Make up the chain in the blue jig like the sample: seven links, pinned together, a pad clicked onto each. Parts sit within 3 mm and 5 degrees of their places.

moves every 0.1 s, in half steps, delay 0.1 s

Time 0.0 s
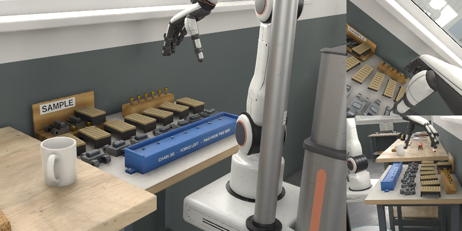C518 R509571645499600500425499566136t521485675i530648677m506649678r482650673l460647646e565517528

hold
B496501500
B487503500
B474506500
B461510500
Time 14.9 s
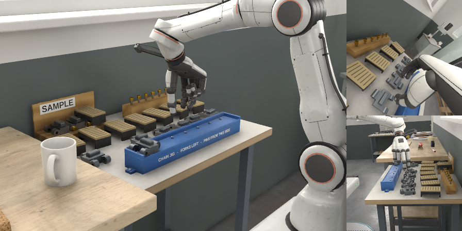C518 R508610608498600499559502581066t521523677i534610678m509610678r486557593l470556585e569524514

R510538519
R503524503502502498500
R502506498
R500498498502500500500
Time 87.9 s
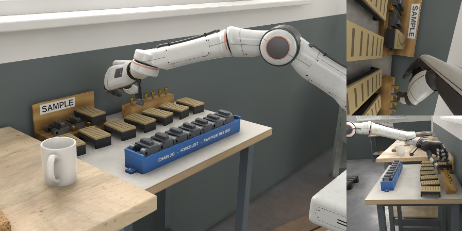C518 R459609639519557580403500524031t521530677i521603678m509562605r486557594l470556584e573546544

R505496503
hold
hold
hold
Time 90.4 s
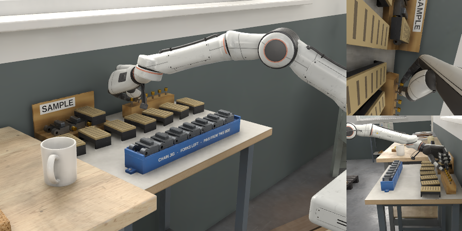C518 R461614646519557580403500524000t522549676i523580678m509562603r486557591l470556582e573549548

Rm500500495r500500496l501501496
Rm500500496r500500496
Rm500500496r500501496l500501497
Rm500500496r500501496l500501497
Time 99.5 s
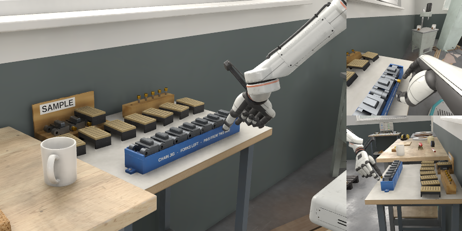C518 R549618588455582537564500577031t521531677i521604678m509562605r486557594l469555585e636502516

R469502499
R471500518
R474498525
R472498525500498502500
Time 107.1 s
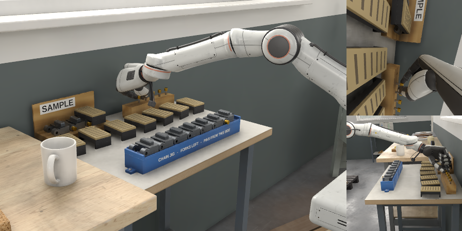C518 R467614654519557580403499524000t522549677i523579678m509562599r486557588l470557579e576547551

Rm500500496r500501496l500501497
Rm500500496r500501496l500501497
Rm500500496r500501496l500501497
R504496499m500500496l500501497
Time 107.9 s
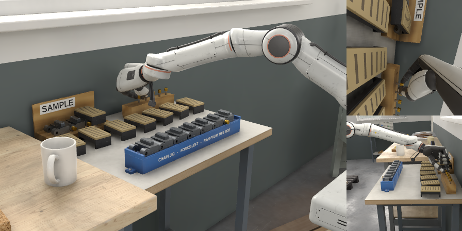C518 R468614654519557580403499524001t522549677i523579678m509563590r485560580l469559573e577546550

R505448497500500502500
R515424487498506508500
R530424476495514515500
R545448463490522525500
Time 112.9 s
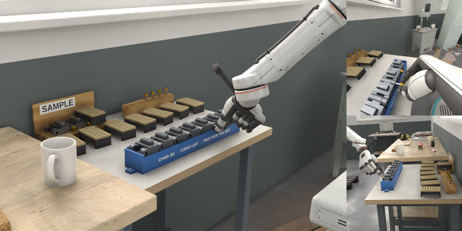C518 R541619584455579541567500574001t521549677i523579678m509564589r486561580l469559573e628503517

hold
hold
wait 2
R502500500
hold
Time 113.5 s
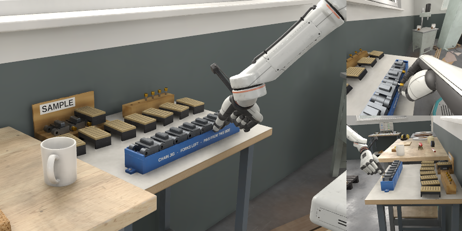C518 R540618584454579541567500574001t521549677i523579678m509564589r486561580l469559573e627504517

R500500500
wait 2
Rt501505499i501495499
Rt499500500i500499500
Rt500499500i500501500
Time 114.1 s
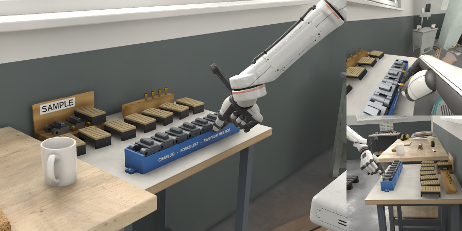C518 R540619584455579541567500574002t521549677i523580679m509564589r486561580l469559573e627504517

R502500502t500499500i500502500
Rt500498500i499503500
Rt500498500i499504500
Rt500492499i498512499m500497504r500497504l501498503
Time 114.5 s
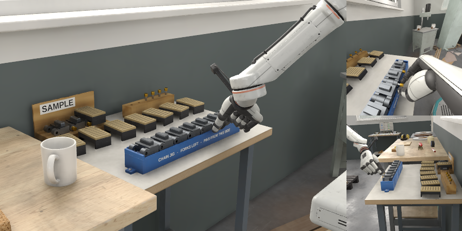C518 R540619584454579541567500574005t521546677i523581678m509564589r486561580l469559573e627504517

Rt500488500i498520499m500499505r500498504l501496505
Rt501484500i499524499m500499511r500497509l501498507
Ri500513500m500501507r500499506l500499505
Rt500491500i500503501m500500504
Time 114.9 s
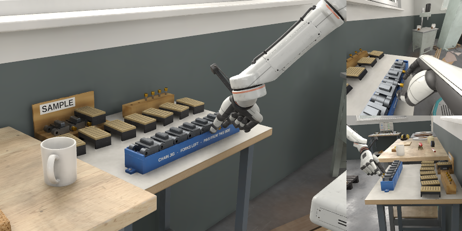C518 R540619585454579541567500574032t521531677i521605677m509562599r486558588l469556580e627504517

Rt500494500m500500506r500500503l500500502
R506498491498500498500r500499504l501500502
R514496474495498495500t500501500m500500503r500500503l501500502
R507496461493494494500t500504500m500500501r500500503l501500503
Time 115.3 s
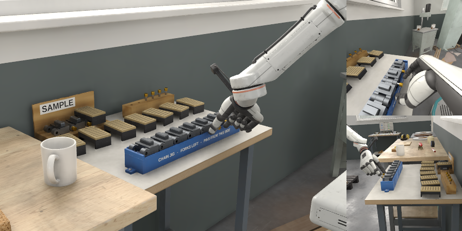C518 R541618583455580540567500575036t521525677i521604678m509562605r486557592l469556582e627504517

R486498454497488497500
R470500469498488500500
R468500497t500501500
R471500518500498500500
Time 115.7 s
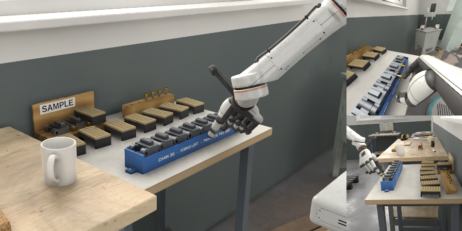C518 R536618576454582535561500579032t521529677i521604678m509562605r486558594l470556585e627503516

R474498525500498500500
R474498525
R465498527
R461498528i502502501
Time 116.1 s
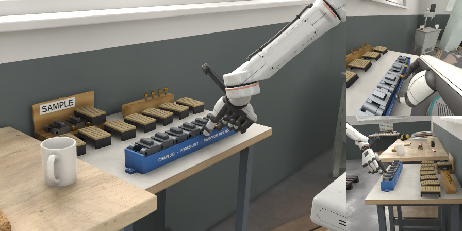C518 R534619578457583535563500577030t521529677i520601677m509562605r486558594l470556585e624504516

Ri502503501
Ri502504501
Ri502505502
R464496525
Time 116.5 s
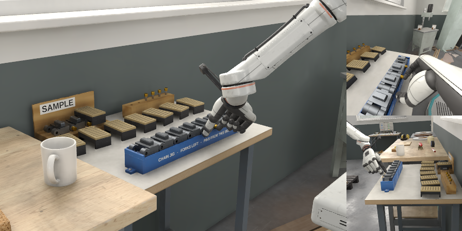C518 R534619578458583536566500575030t521530677i520600677m509562605r486558594l470556585e622505517

Ri503506503
R473496519
R499502504500500500500i503507503
Ri504506502
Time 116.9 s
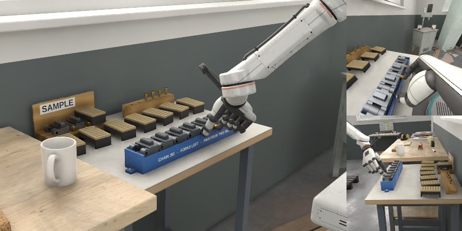C518 R534618578459583537568500574031t521530677i521602679m509562605r486558594l470556585e621505517

Ri503506501
hold
hold
R499498504501488504500
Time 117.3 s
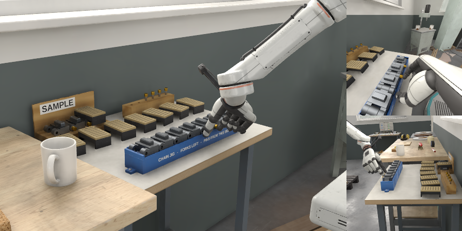C518 R535619578460584537568500574031t521530677i522602679m509562605r486558594l470556585e621505517

R504498499501484504500
R507498495501484504500i501505500
R510494492501486504500
R512480492501490504500
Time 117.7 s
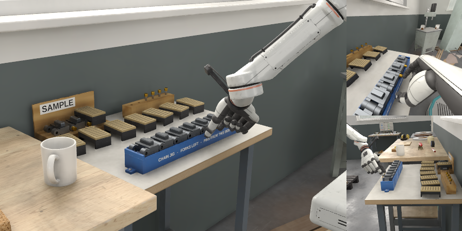C518 R535619576455582534561500579033t521530677i523606679m509562605r486558594l470556585e626504516

R512464492i499500500
R512444492i498496499
R512432492i498495499
R509440496
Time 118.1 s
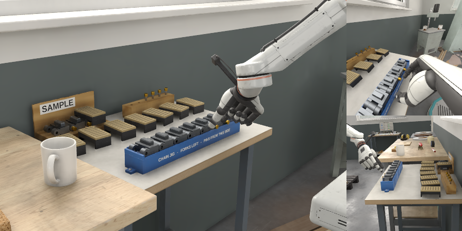C518 R538609574452581533558501581033t521530677i522606678m509562605r486558594l470556585e636502515

R504458499i500498500
R500478500
hold
hold
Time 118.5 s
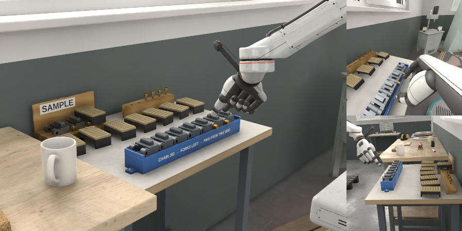C518 R538602574452582533558501581032t521530677i521603678m509562605r486558594l470556585e642502514

hold
hold
B509500500
B525500501
B539501501
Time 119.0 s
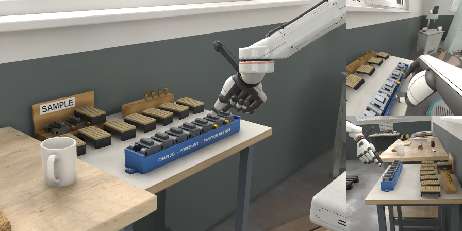C518 R537601575452581533558501581032t521530677i521603678m509562605r486558594l470556585e639502517

B544501501
B539501501
B526500501
hold
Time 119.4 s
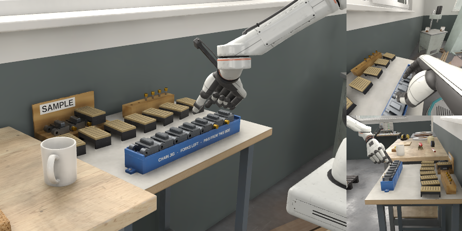C518 R524602586452582533558501581032t521530677i521603678m509562605r486558594l470556585e628502526

hold
hold
hold
hold
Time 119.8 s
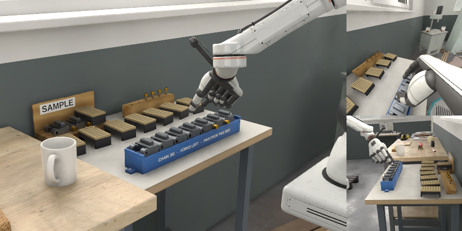C518 R523601587452581533558501581032t521530677i521603678m509562605r486558594l470556585e627502527

hold
hold
R486498517503492488500
R467498538504482474500
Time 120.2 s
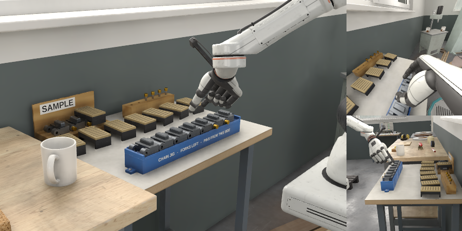C518 R522602587453582533558500582032t521530677i521603678m509562605r486558594l470556585e625502528

R449500556505474460500
R438500566507468452500
R433500573507464448500
R431502573509462449500
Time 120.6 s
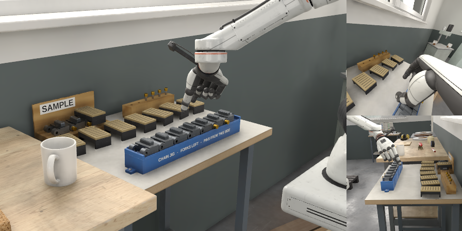C518 R513602597471591528540485590032t521530677i521603678m509562605r486558594l470556585e613503530

R431502571509462449500
R433502569511464451500
R433502569511464451500
R431504569511464451500
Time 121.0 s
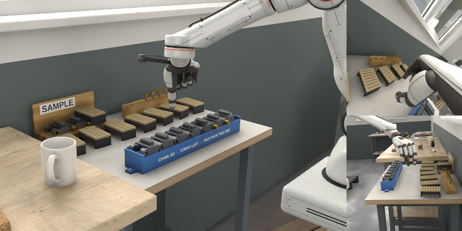C518 R499603613501596529504471596032t521530677i521603678m509562605r486558594l470556585e593510537

R432504567509462451500
R434506567509462451500
R434506567511462451500
R434506567511462451500
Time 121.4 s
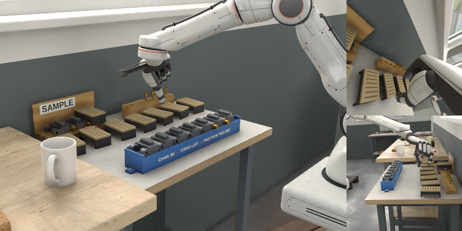C518 R486604629529588537467473590032t521530677i521603678m509562605r486558594l470556585e576521545

R436506566509462451500
R438508566508462453500
R445510564510464457500
R458514560508468463500
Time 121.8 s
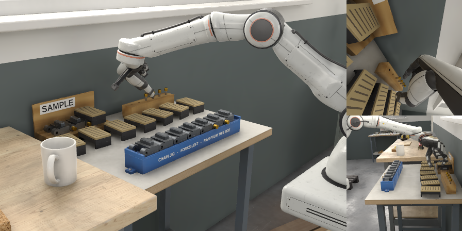C518 R473605644548570552435489575032t521530677i521603678m509562605r486558594l470556585e561538552

R485518550505480477500
R506518536504490491500
R510510519
hold
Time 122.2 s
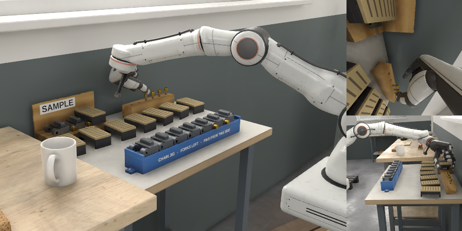C518 R469609656553558562424501565032t521530677i521603678m509562605r486558594l470556585e556549558

R502498500
hold
R503500503t500503500i500497500
R508504508500500502500t500508500i500492500
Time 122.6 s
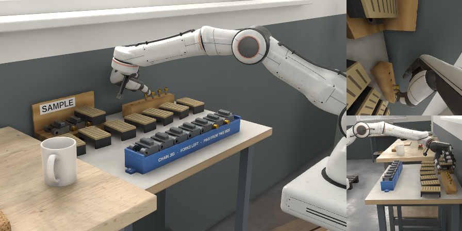C518 R469609656552558563423500564032t521530677i521603678m509562605r486558594l470556585e557548558

R515510514t500512500i500488500
R519512516t500507500i500492500
R517512516t500504499i500496499m500500499r500500499l500500499
R515512516t500501500i500498500m500500501l500499500
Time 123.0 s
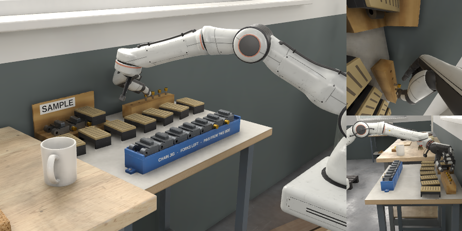C518 R471612659552558563423500564016t521540677i522592678m509562605r486558594l470556585e558547559

R513512515t500499500i500499500
R510506510t500503499i500496499m500500499r500500499l501500499
Rt500501500i500498500m499500500r500500501l501500500
Rt500501500r500500501
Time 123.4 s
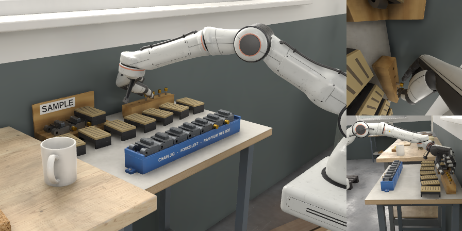C518 R473614662552558563423500564012t522542676i522590677m509562605r486557593l470555584e558547560

Rt500504499i500497499m500500498r500500498l500501499
Rt500503500i500497500m500500501r499500500l500501500
Rt500503501i500497501m500500501l500500501
Ri500498501r500500501
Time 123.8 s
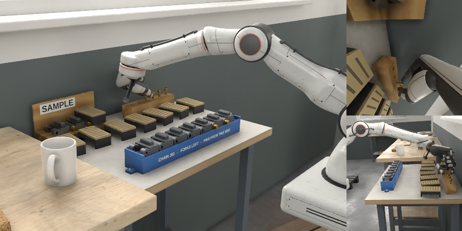C518 R473614662552558563423500564008t522545676i522587678m509562605r486557593l470556584e558547560

Rt499503500i500495500
Rt500505500i501494500
Rt500505500i501494500
Rt500504500i500494500
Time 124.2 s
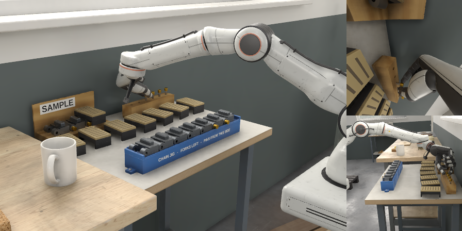C518 R473614662552558563423500564002t521548677i523582679m509562605r486557594l470555585e558547560

Rt500502499i500497499
Rt501505498i501494497m500500498r500500498l500500498
Rt501509497i502491496m500499495r500500496l501500496
Rt501510497i502490497r500500496l501501496
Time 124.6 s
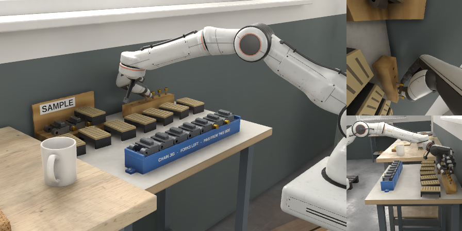C518 R473614662552558563423500564001t521549676i523580678m509562604r486557593l469555584e558547560

Rm500500495r500500496l501501496
Ri501491497m500500495r500500496l501501496
Rr500500496
Rm500500496r500501496l500501497
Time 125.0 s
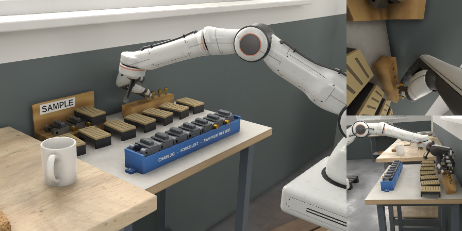C518 R473614662552558563423499564000t522550676i523580678m509561597r486557587l470557578e558547560

Rm500500496r500501496l500501497
hold
Rm500500496r499501496l500501497
R502484500
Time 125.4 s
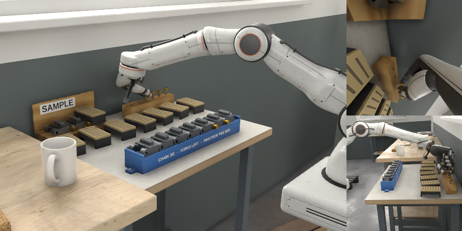C518 R473614662552558563423500564000t522550676i523580678m509562593r486558583l470558575e558547560

R502460500m500501497r499502498l500501498
R510432492501502506500
R519410478499508512500m500502498r500502499
R537422455497516524500
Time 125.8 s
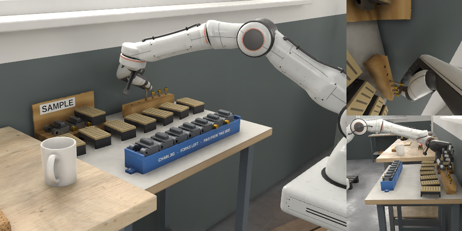C518 R474604661551559562424497565000t522550676i523580678m509563590r486560580l469559572e560543559

R557458429496526538500
R571490409496534546500
R577502400495538550500
R582506399495540552500
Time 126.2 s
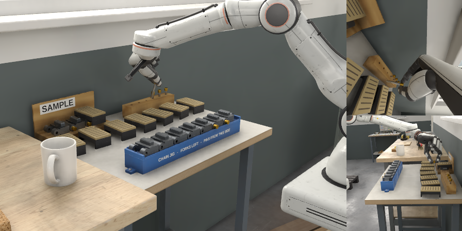C518 R486597643541575552442478578001t521550676i523580678m509564589r486561580l469559572e572526551

R582508397493540550500
R585508394493540552500
R585508396493540552500
R585510396493540552500
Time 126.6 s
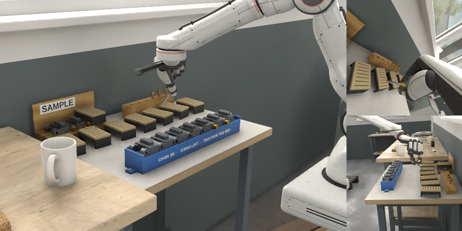C518 R504600617516590539483463591001t521550676i523580678m509564589r486561580l469559572e594509537

R585512396491540549500
R585512392491540549500
R585512394491540549500
R585514394491540551500
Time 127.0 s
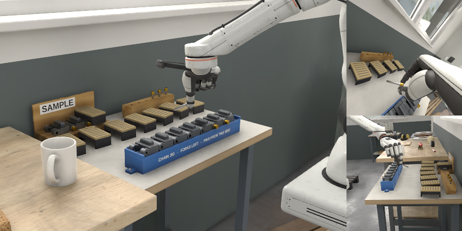C518 R518602597492593535519467592001t521550676i523580678m509564589r486561580l469559572e608504531

R583516394493540552500
R581516395493538550500
R580518397491538549500
R569526413490532543500
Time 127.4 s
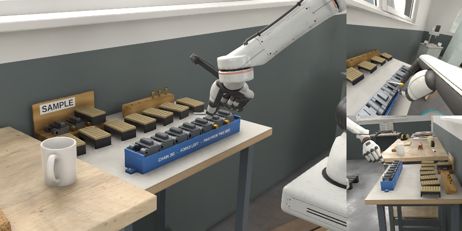C518 R534605573465586538555485582001t521550676i523580678m509564589r486561580l469559572e626502527

R544544442492522529500
R519556469494514517500
R499556494495506505500
R493544505
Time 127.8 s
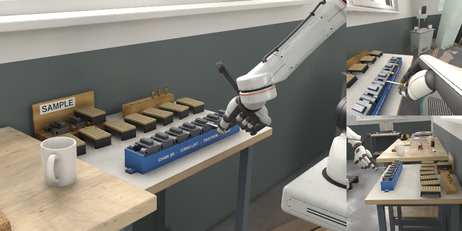C518 R541614562454578543568500573001t521550676i523580678m509564589r486561580l469559572e629502527

R497522505
hold
R502498500498500500500
hold
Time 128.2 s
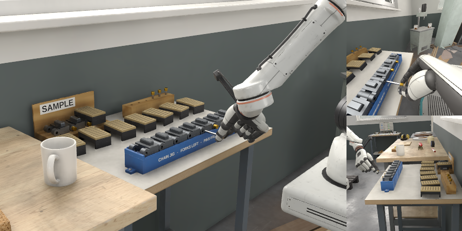C518 R540619563455579542568501573001t521550676i523580678m509564589r486561580l469559572e624502526

hold
R500498500498498498500
R500496502
R497498505
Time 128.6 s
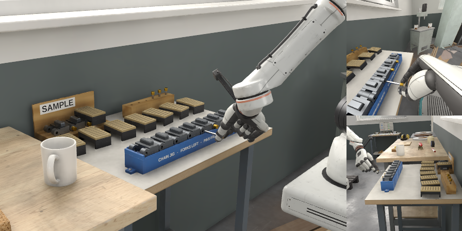C518 R540618563455580540568501574001t521550676i523580678m509564589r486561580l469559572e624502526

R494500507
R490500510
R490498510
R494498507
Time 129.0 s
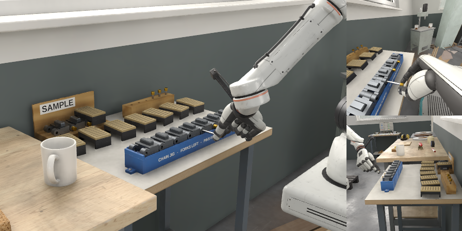C518 R538618565455580540568501574001t521550676i523580678m509564589r486561580l469559572e623502526

hold
hold
R492500510
R482500518
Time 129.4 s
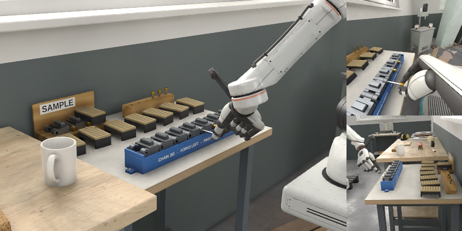C518 R537618566455580540568501574001t521550676i523580678m509564589r486561580l469559572e622502526

R476498523
R474498523
R474500523
R479500520
